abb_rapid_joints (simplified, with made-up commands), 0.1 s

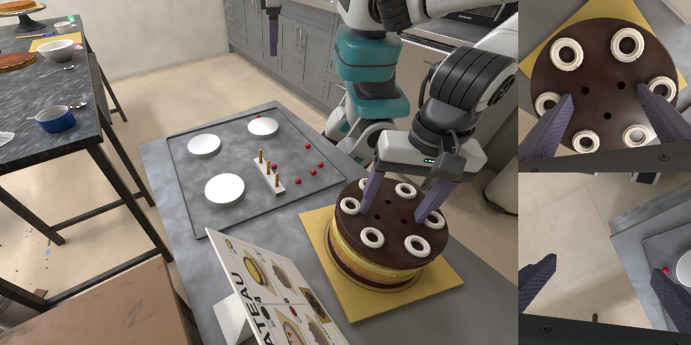R joints 95 16 -79 105 -82 100 -90, 373 -15 218, 0 0 -100, 0 100 0, 128. L joints 58 128 -81 91 -70 74 42, 119 689 149, 0 -1 -100, 99 -16 0, 87. Torso joints 355. Base. Camera 332 985 545, 9 -70 -71, -100 -8 -5
T_ROB_R: MoveAbsJ [95.0,16.4,-79.3,105.0,-82.1,100.4,-90.2], v10, fine, tool0;
T_ROB_R: g_MoveTo 128.0;
T_ROB_L: MoveAbsJ [57.8,128.4,-80.7,91.4,-69.8,73.7,42.2], v10, fine, tool0;
T_ROB_L: g_MoveTo 87.3;
Set_torso [355.1];
Set_base [0.0,0.0,0.0];

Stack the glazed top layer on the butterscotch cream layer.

T_ROB_R: MoveAbsJ [95.0,16.5,-79.3,105.0,-82.1,100.4,-90.2], v10, fine, tool0;
T_ROB_L: MoveAbsJ [57.8,128.2,-81.6,91.8,-70.1,72.7,42.6], v40, fine, tool0;
T_ROB_L: g_MoveTo 90.5;
Set_base [-0.2,0.0,0.0];
